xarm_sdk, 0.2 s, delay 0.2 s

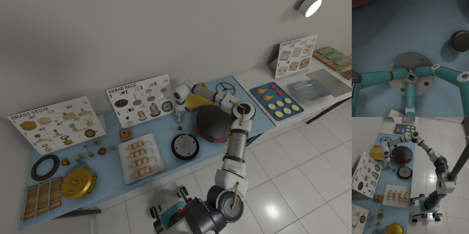R 615 -353 14, 0 -1 -100, 15 99 -1, 14, tips 0 -11 199, 13 7 199, -13 7 199. Base. Camera 140 -44 931, 46 -27 -85, -50 -86 0
arm.set_servo_cartesian([615.5, -353.2, 14.1, -179.6, 0.0, 171.2])
arm.set_gripper_position(69)
arm.move_thumb(0.0, -11.1, 198.5)
arm.move_index(12.6, 6.9, 198.7)
arm.move_middle(-13.4, 7.2, 198.7)
base.move(0.0, 0.0, 0.0)

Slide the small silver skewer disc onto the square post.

arm.set_servo_cartesian([615.1, -353.2, 32.3, -179.6, 0.0, 171.2])
arm.set_gripper_position(2)
arm.move_thumb(0.0, -1.9, 195.3)
arm.move_index(-3.4, -0.4, 192.7)
arm.move_middle(2.6, -0.3, 192.7)
